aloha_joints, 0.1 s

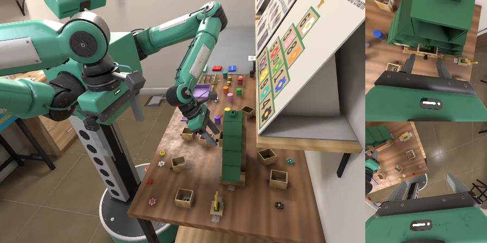R joints -14 129 31 112 -50 87 -144, 460 -351 400, 0 0 -100, 0 -100 0, 110. L joints 107 7 -113 108 70 -77 116, 551 -42 144, 50 10 -86, 19 -98 0, 57. Torso joints 609. Base. Camera 781 -629 697, -41 69 -59, 90 41 -14
[1.863, 0.115, -1.979, 1.881, 1.223, -1.336, 2.033, 0.52, -0.239, 2.251, 0.541, 1.950, -0.880, 1.517, -2.511, 1.00, 0.609, 0.000, 0.000, 0.000]

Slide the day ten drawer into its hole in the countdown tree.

[1.863, 0.115, -1.979, 1.880, 1.224, -1.336, 2.032, 0.24, -0.239, 2.251, 0.541, 1.950, -0.880, 1.517, -2.511, 1.00, 0.609, 0.000, 0.000, 0.000]
